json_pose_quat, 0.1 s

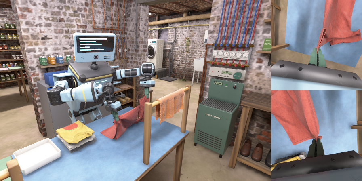R 599 -164 982, 15 14 -98, 99 -2 14, 3. L 600 142 1056, 15 -15 -98, -99 1 -15, 3. Base. Camera 1307 -733 1478, -65 69 -32, 73 69 1
{"right": {"position": [0.599, -0.164, 0.982], "rotation": [0.002, 0.707, 0.700, 0.101], "gripper": 0.003}, "left": {"position": [0.600, 0.142, 1.056], "rotation": [0.002, -0.697, 0.709, -0.107], "gripper": 0.003}, "base": [0.000, 0.000, 0.000]}

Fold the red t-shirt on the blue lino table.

{"right": {"position": [0.625, -0.163, 0.956], "rotation": [0.022, 0.707, 0.700, 0.105], "gripper": 0.000}, "left": {"position": [0.626, 0.141, 1.030], "rotation": [0.021, -0.699, 0.707, -0.108], "gripper": 0.005}}
